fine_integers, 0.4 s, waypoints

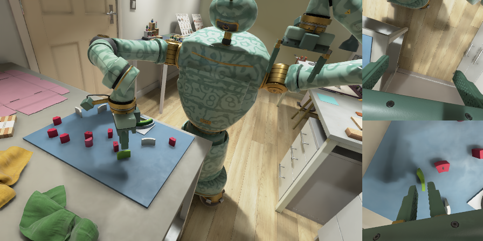R 618 -178 832, 0 0 -100, -71 -70 0, 18. L 344 226 1077, 0 0 -100, 0 100 0, 110. Base. Camera 977 78 1218, -81 -21 -55, -34 93 15
61825,-17839,83163,-28989,12073,12,1817,34417,22642,107667,25,-31398,4,11000,0,0,0

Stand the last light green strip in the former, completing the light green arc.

61818,-17823,80418,-28982,12089,4,1817,34406,22659,107666,26,-31405,4,11000,1,14,-1
